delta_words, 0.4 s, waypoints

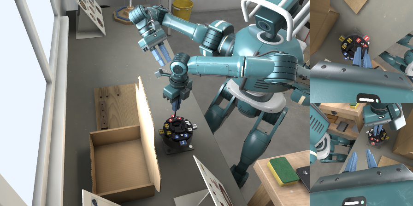R 52 601 832, 53 70 -48, -68 0 -74, 28. L 95 709 676, 0 100 0, 73 0 69, 5. Base. Camera 878, 1 71 70, 100 -2 0

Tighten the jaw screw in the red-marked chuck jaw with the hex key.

R right 0 L right 2 down 3 away 2 cw 3 close 5
